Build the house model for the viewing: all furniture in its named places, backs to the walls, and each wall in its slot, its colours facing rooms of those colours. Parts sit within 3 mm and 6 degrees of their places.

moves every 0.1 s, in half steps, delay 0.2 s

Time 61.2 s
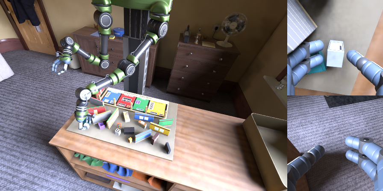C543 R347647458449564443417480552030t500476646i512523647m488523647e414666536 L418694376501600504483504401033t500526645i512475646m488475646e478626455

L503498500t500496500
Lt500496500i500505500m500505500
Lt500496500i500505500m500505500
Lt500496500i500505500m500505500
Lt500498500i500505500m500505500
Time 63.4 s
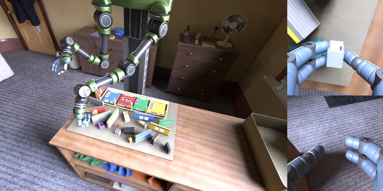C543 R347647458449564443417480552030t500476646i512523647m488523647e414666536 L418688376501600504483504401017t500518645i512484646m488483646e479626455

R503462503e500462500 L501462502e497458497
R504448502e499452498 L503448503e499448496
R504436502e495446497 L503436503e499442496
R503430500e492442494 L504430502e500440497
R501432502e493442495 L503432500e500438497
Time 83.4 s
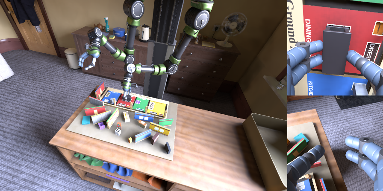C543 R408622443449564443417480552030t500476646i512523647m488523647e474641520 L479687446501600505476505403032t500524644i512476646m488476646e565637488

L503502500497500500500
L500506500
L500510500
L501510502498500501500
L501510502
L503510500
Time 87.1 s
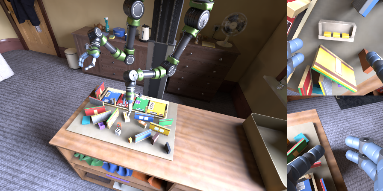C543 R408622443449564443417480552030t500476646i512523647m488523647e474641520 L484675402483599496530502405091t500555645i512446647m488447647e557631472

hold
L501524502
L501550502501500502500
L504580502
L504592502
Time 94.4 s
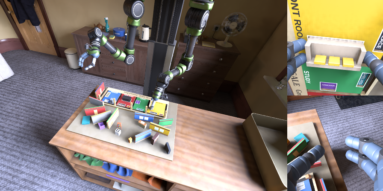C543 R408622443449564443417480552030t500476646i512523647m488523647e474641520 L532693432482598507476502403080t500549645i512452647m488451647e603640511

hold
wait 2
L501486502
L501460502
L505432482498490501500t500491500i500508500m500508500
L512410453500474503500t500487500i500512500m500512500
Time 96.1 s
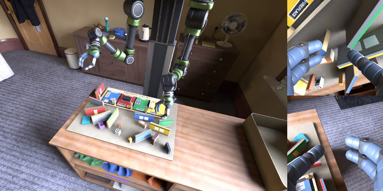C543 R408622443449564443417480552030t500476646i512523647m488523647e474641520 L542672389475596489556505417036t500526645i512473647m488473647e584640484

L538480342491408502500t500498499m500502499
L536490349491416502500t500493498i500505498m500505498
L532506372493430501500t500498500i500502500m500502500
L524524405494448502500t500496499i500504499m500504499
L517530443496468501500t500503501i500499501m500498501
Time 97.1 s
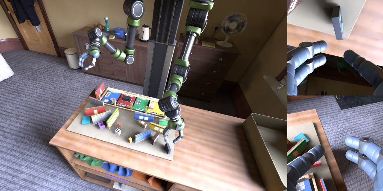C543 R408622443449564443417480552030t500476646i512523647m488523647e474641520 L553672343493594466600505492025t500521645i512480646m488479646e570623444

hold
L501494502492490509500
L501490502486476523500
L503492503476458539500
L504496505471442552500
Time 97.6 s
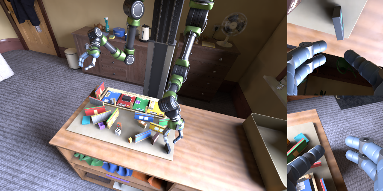C543 R408622443449564443417480552030t500476646i512523647m488523647e474641520 L553672343492593464600507495026t500522645i512480647m488479647e570623444

L505500506469428559500
L505502506469420562500
L502502506473416563500
L501502504476412564500
L501500504480410562500
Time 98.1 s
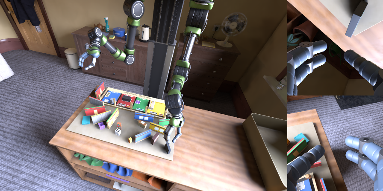C543 R408622443449564443417480552030t500476646i512523647m488523647e474641520 L553672343481578440584544531026t500522645i512480647m488479647e575628451

L501500504484408561500
L500500503489406560500
L498500504494404561500
L498498501500404558500
L498498501505404557500
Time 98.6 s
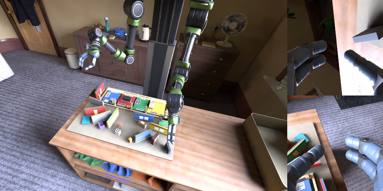C543 R408622443449564443417480552030t500476646i512523647m488523647e474641520 L553672343493564424534573559026t500522645i512480647m488479647e577632457

L497496500510404555500
L498498501515404553500
L499496498519404555500
L502496499523404554500
L500494497528404553500
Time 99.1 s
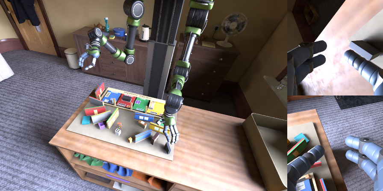C543 R408622443449564443417480552030t500476646i512523647m488523647e474641520 L552671342520570432456569558026t500522645i512480647m488479647e576629453

L502496499532406552500
L502496496538408552500
L505496496542410551500
L505496496543414550500
L505500496544422544500
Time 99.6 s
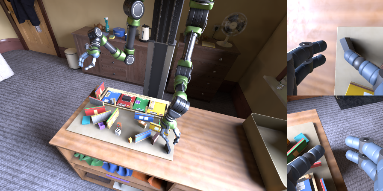C543 R408622443449564443417480552030t500476646i512523647m488523647e474641520 L552672342526590465409534522026t500522645i512480647m488479647e576623443

L503512497537436537500
L503520497529454528500
L503520500517472517500
hold
hold
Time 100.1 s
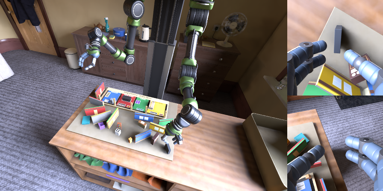C543 R408622443449564443417480552030t500476646i512523647m488523647e474641520 L553673342510600498402509484026t500522645i512480647m488479647e579614432

hold
hold
hold
L503518503
L503538503498502501500
L503562503
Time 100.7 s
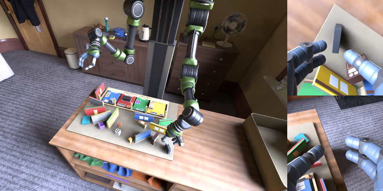C543 R408622443449564443417480552030t500476646i512523647m488523647e474641520 L553675342506600502403506478026t500522645i512480647m488479647e580613430

L501572502
L501568502
L501556502
L500534503
hold
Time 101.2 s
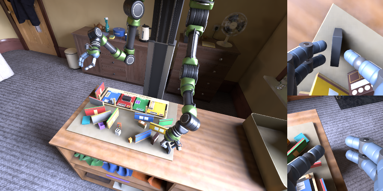C543 R408622443449564443417480552030t500476646i512523647m488523647e474641520 L553687342505600502402506479026t500522645i512480647m488479647e580612429

hold
Lt500496500i500504500m500504500
Li500505500m500505500
Lt500496500i500505500m500505500
Lt500496500i500505500m500505500
Lt500496500i500505500m500505500
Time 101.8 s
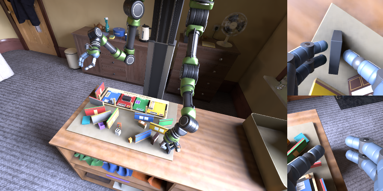C543 R408622443449564443417480552030t500476646i512523647m488523647e474641520 L553691342505600501402506479021t500519645i512482647m488482647e580610427

Lt500496500i500505500m500505500
Lt500496500i500505500m500505500
Lt500499499i500502499m500502499
Lt500495498i500504498m500504498
Lt500490496i500507497m500507497
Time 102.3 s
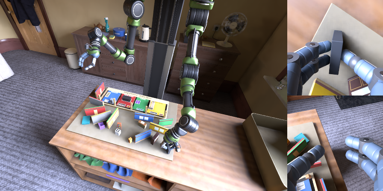C543 R408622443449564443417480552030t500476646i512523647m488523647e474641520 L553691342505600501402506479011t500516646i512487647m488487647e580610427

L501496502t500489496i500508497m500508497
L501486502t500489496
L501476502m500508497
L503464503
L501460504i500509497
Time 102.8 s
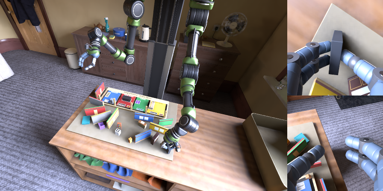C543 R408622443449564443417480552030t500476646i512523647m488523647e474641520 L553690342505600501402506479009t500514645i512488647m488488647e580610428

L501468504
hold
hold
hold
hold
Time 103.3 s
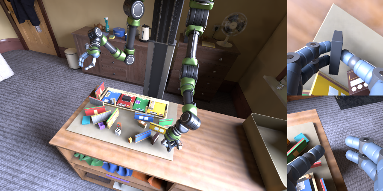C543 R408622443449564443417480552030t500476646i512523647m488523647e474641520 L553684342505600501402505479009t500514645i512488647m488488647e580612430

L501472502
L501444504498502501500
L499412514496516501500
L497398527493536501500
L494410548483562499500
L490432565475580498500
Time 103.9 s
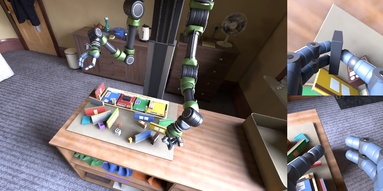C543 R408622443449564443417480552030t500476646i512523647m488523647e474641520 L553676343505600500402505483009t500514645i512488647m488488647e581614431

L490462580464592495500
L490478586454594493500
L491492590447594488500
L491500590443590483500
L493504586443590478500
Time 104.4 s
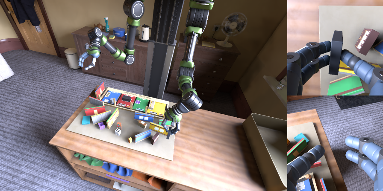C543 R408622443449564443417480552030t500476646i512523647m488523647e474641520 L551664355501597475407511536009t500514645i512488647m488488647e581625444

L496508578445588474500
L495508568448588468500
L497508561453588461500
L496508554456588456500
L498506552461588449500
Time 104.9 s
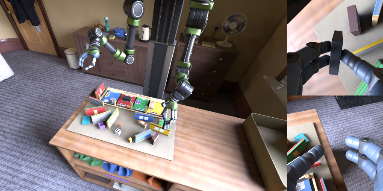C543 R408622443449564443417480552030t500476646i512523647m488523647e474641520 L549665370490581442448546572009t500514645i512488647m488488647e584637468

L495506549466588445500
L497502548470588444500
L496502544476588442500
L496500541479588439500
L494498539483588438500
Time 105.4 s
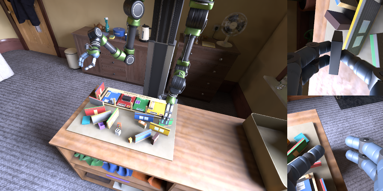C543 R408622443449564443417480552030t500476646i512523647m488523647e474641520 L548666380477570432515571568009t500514645i512488647m488488647e586640482

L493494538487588437500
L492492533493590437500
L491492532499590438500
L488492529504590438500
L488490526508590440500
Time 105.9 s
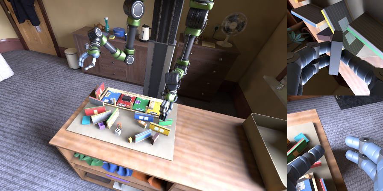C543 R408622443449564443417480552030t500476646i512523647m488523647e474641520 L546666387469576442577556532009t500514645i512488647m488488647e586641487

L486490523515590442500
L486490520521590445500
L483490517526590448500
L480490517529592451500
L480492520530594455500
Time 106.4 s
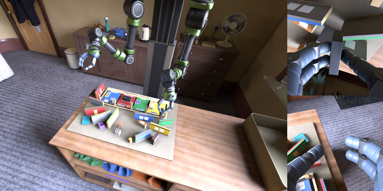C543 R408622443449564443417480552030t500476646i512523647m488523647e474641520 L543664392474591469596519478009t500514645i512488647m488488647e583640484

L480494526530596461500
L480498538525600468500
L480502550519604476500
L482506561511606485500
L483512565506608492500
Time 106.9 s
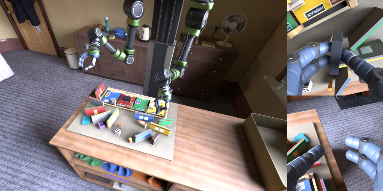C543 R408622443449564443417480552030t500476646i512523647m488523647e474641520 L539664398492600500565505424009t500514645i512488647m488488647e578639478

L484524570503608497500
L486540566502604499500
L489570552500584500500
L493594535500560500500
L499596520
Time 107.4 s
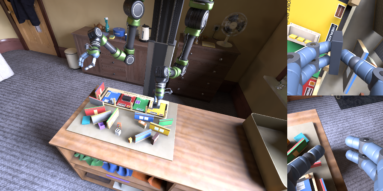C543 R408622443449564443417480552030t500476646i512523647m488523647e474641520 L536668411501600506497506400009t500514645i512488647m488488647e584641488

L501580510
L501550504500504503500
hold
L501508502
hold
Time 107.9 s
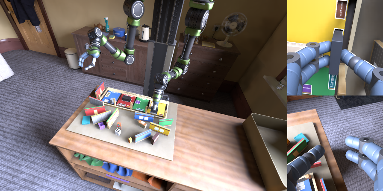C543 R408622443449564443417480552030t500476646i512523647m488523647e474641520 L535684414502600506477506403009t500514645i512488647m488488647e589642495

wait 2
L503504500
L503510500
L503512500
L503512503
L503512503
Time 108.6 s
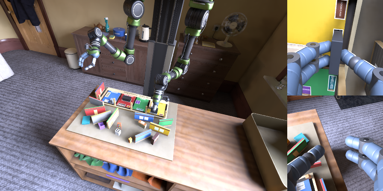C543 R408622443449564443417480552030t500476646i512523647m488523647e474641520 L535685414501600506477506403009t500514645i512488647m488488647e590642496

L503512503
L501508502
hold
hold
L501490502
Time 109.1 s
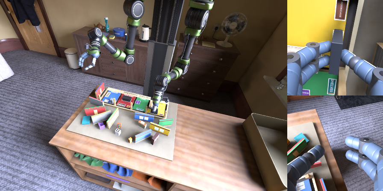C543 R408622443449564443417480552030t500476646i512523647m488523647e474641520 L535688414501600506477506403009t500514645i512488647m488488647e590642496

L501480502
L501478502
hold
hold
hold
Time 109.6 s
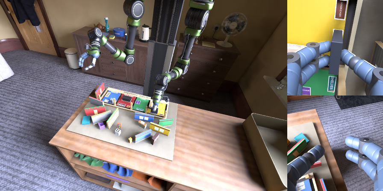C543 R408622443449564443417480552030t500476646i512523647m488523647e474641520 L535685414501600506477506403009t500514645i512488647m488488647e590642496

hold
L500500500500502503500
L501502502500502506500
L501506502499500508500
L501508502501500510500
L503510500t500491497i500510496
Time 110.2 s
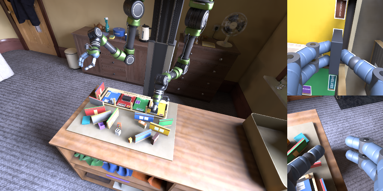C543 R408622443449564443417480552030t500476646i512523647m488523647e474641520 L535685414500600506476506403009t500514645i512488647m488488647e590642496

L503510500
L501512502
L501512502
hold
hold
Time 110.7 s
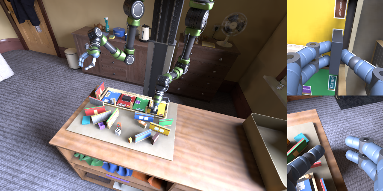C543 R408622443449564443417480552030t500476646i512523647m488523647e474641520 L535687414496600506476505403009t500514645i512488647m488488647e591642497

hold
L501502502t500493497i500507497m500506498
Lt500498499i500502499m500502499
Lt500501500i500499500m500499500
Lt500502500i500498500m500498500
Lt500503500i500497500m500497500
Lt500504500i500496500m500496500
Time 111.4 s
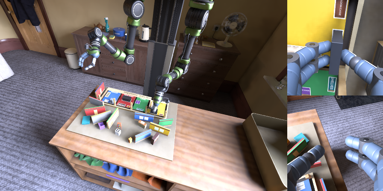C543 R408622443449564443417480552030t500476646i512523647m488523647e474641520 L535688414496600506476505403012t500515645i512487647m488486647e591642497

Lt500504500i500495500m500495500
Lt500502500
Lm500498500
hold
hold
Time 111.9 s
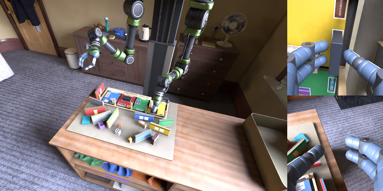C543 R408622443449564443417480552030t500476646i512523647m488523647e474641520 L535688414496600506476505403022t500520645i512481647m488481647e591642497

R501494502 L501494502
R501482502e500482500 L501482502e499482498
R501464502e500464500 L501464502e499464498
R501444502e499448498 L501446502e499448498
R503432503e493442495 L501434502e497444497
R503432503e492442494 L503432500e497444497
R503438503e496444498 L503438500e497444497
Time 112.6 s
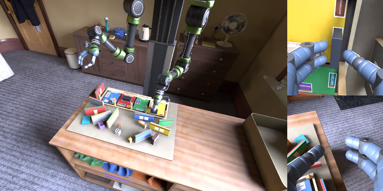C543 R408618443449564443417480552030t500476646i512523647m488523647e474637520 L535684414496600506476505403022t500520645i512481647m488481647e591637497

R501444502e500444500 L501444502e499444498
R501452502e505444503 L501452502e500444500
R501466502e508456506 L501468502e500454500
hold
hold
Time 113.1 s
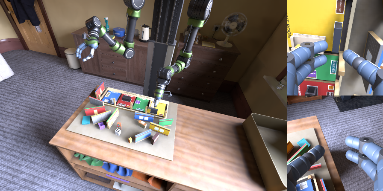C543 R408605443449564443417480552030t500476646i512523647m488523647e473625519 L535672414496600506476505403022t500520645i512481647m488481647e591626497

hold
hold
R513506491499490514500t500502499i500498499m500498499 L520484499500492500500t500504501i500496500m500496500
R525514480499478530500t500506499i500496499m500496499 L544474493500484500500
R545528463500462548500t500503499i500498499m500498499 L582468487499472498500t500504500
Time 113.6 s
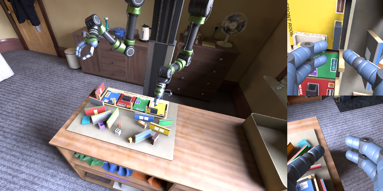C543 R408603443449564443417480552030t500476646i512523647m488523647e474622520 L535670414496600506476505403022t500520645i512481647m488481647e591623497

R559536452501448562500t500505498i500496499m500496499 L615470480497462497500
R569544442501438574500t500498501i500500501m500501501 L641478476497452497500
R569546440503430580500i500501501m500501501 L654482472497444497500
R565544441503428582500 L659486473496440495500
R559540446504426584500 L661486471496438495500
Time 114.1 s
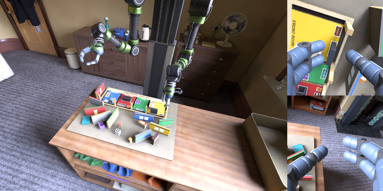C543 R417609434448545427418449526023t500480645i512520646m488520646e484623526 L554664410496600504499504400030t500524645i512477647m488477647e593623501

R553538451506426583500 L662486470496438493500
R550534454508424583500 L662486470498438494500
R548532455510424581500 L658486471498440494500
R546530455511422580500 L649488473498446494500
R544530456512422577500 L628488476499454493500
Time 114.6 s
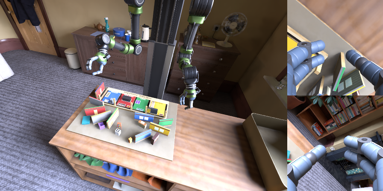C543 R429617422472524407457410490026t500478646i512521647m488521647e489622532 L586662404497600501540502409030t500524645i512477647m488477647e592622504

R543530455513420576500 L602492483500464494500
R541528456515418575500 L565494489
R541526456516418573500 L531496497500488497500
R541524456518418572500
R541524456518418572500
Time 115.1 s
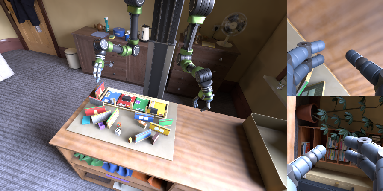C543 R438623412512528405519405475026t500478646i512521647m488521647e484623526 L608660400499600500563501423030t500524645i512477647m488477647e591623498

R541524456519416571500
R541522456519416571500
R541522456521416569500
R543520455522416568500
R543520455522414568500
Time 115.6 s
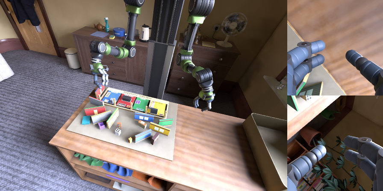C543 R447629403542553427572431492026t500478646i512521647m488521647e476621513 L608660400500600500565500424030t500524645i512477647m488477647e591623497

R543520455525414568500
R544520456525414568500
R544520456527416567500
R546522455525416566500
R547524454527414564500
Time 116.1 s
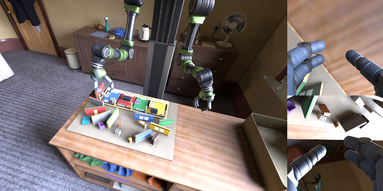C543 R456635395542584465589469534026t500478646i512521647m488521647e473617497 L608660399500600500564500424030t500524645i512477647m488477647e591623497

R553528451527414564500
R556534449527414564500
R560542447527414564500
R560552447527416564500
R557576453527420561500
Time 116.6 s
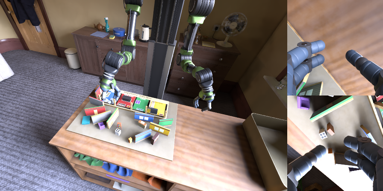C543 R464640386514599498566492574026t500478646i512521647m488521647e479611482 L608660399500600500564500424030t500524645i512477647m488477647e591623497

R548600461523428557500
R533622474516448539500
R516632488
R504622499
R498600504
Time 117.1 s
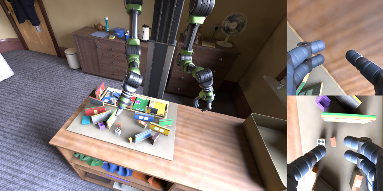C543 R474659377468594512519494598026t500478646i512521647m488521647e488606474 L609660399500600500564500424030t500524645i512477647m488477647e591623497

R498562504
hold
hold
hold
hold
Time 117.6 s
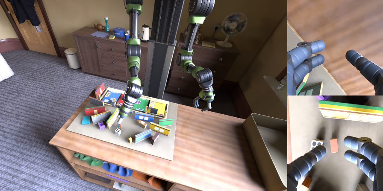C543 R474675376467594511517494598026t500478646i512521647m488521647e489605473 L608660399500600500564500424030t500524645i512477647m488477647e591623497

hold
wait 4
R500514503
R498530501500498500500 L497498503
R497548503
R497556503
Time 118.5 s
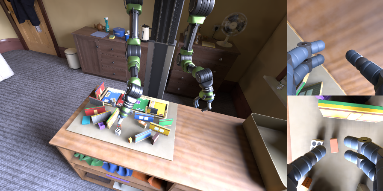C543 R474676377467594511517495598026t500478646i512521647m488521647e489605473 L609660399500600500564500424030t500524645i512477647m488477647e591623497

R498554504
R500544503
R500526503499500498500 L500498503
R500512503
hold
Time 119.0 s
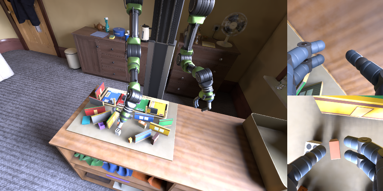C543 R474686376467594511516494598026t500478646i512521647m488521647e489602469 L608660399500600500564500424030t500524645i512477647m488477647e591623497

Rt500505500i500496500m500496500
Rt500506500i500495500m500495500
Rt500506500i500495500m500495500
Rt500506500i500495500m500495500
Rt500506500i500495500m500495500
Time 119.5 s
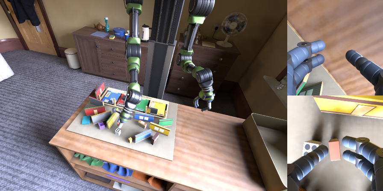C543 R474687377467594511516495599018t500482646i512518647m488517647e489602468 L608660400500600500564500424030t500524645i512477647m488477647e591623497

Rt500506500i500495500m500495500
Rt500502499i500499499m500498499
Rt500506497i500496498m500496498
Rt500510495i500493497m500493497
Rt500512495i500491497m500491497
